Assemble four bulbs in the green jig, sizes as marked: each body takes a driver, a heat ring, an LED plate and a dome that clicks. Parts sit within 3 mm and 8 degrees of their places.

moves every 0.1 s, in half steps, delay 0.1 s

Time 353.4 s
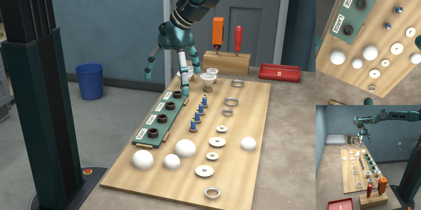C527 R508601494500600500596500471148t500416653i573542653m427542653e481522533

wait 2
R506502500499504499500
R514506499496510496500
R524512498490514493500
R532514497487520491500
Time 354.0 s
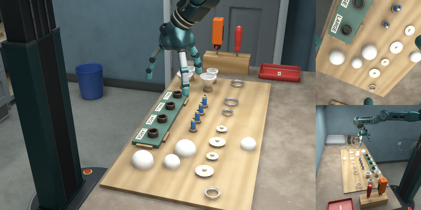C527 R509601494501600499595498468148t500416653i573542653m427542653e481524534

R540516498485526489500
R544516500485532486500
R547518502485538484500e506540514
R550518505485542484500e501542520
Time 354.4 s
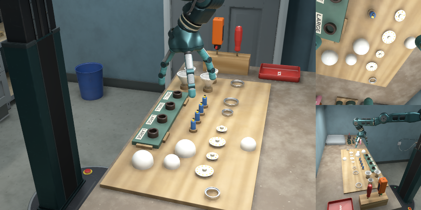C527 R517605493508599487586487451148t500416653i573542653m427542653e482529536

R550518511487546482500e502548521
R550516519489550482500
R545516528492554482500
R538516535496556483500
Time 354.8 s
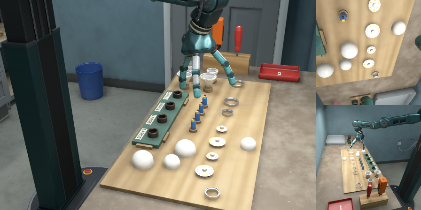C527 R530608496513595472558470424148t500416653i573542653m427542653e482542542

R533514544501556484500
R528512553505556486500
R522512561511554488500
R517510567514550491500
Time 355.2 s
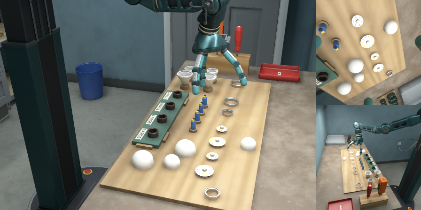C527 R536611506510594469518467407148t500416653i573542653m427542653e481553549

R511506573518548492500
R504504575521544495500
R500502576521540498500
R497502574523534499500
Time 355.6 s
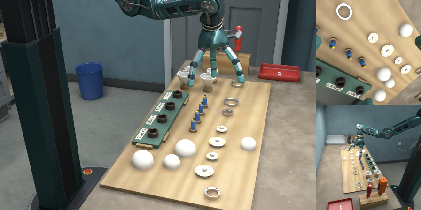C527 R538613523505598479484480403148t500416653i573542653m427542653e478563555

R494500571521530501500
R494496563520524502500
R494496554517520502500
R493496543514516502500
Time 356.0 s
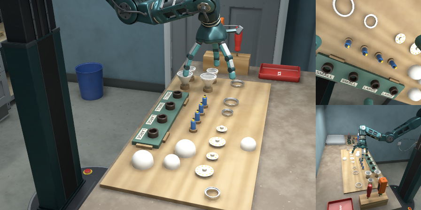C527 R537612538502600493463494407148t500416653i573542653m427542653e475569560

R494498533511510502500
R495498520507506501500
R498500509
hold
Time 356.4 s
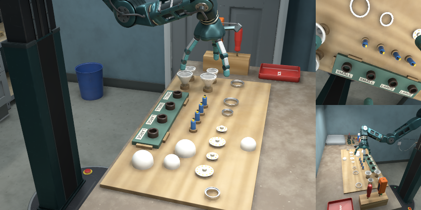C527 R536612544500600499457499410148t500416653i573542653m427542653e474571561

hold
hold
R506502517500516500500t500504500i497498500m503498500
R511506535500532500500t500509500i492495500m508495500
R510508542500538500500t500512500i490494500m510494500
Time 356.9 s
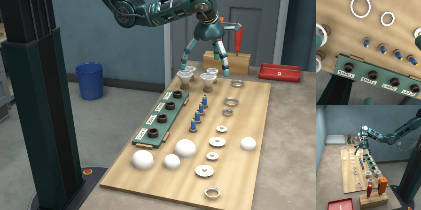C527 R537612545500600500453500412148t500417653i572542653m428542653e473572563

R509508544500538500500t500510500i491495500m509495500
R509510544500538500500t500507500i491495500m509495500
R509510544500538500500t500505500i491495500m509495500
R509510544501538499500t500505500i491495500m509495500
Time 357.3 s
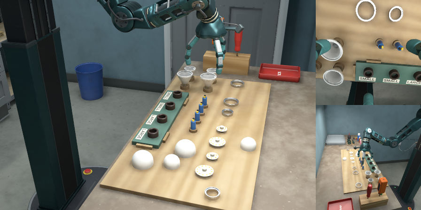C527 R539614556500600500427499432120t500431653i559534653m441534653e470579572

R507510545501538499500t500506500i491495500m509495500
R506510546500538500500t500507500i490494500m510494500
R505508548500538500500t500508500i490494500m510494500
R503508547499538499500t500508500i490494500m510494500
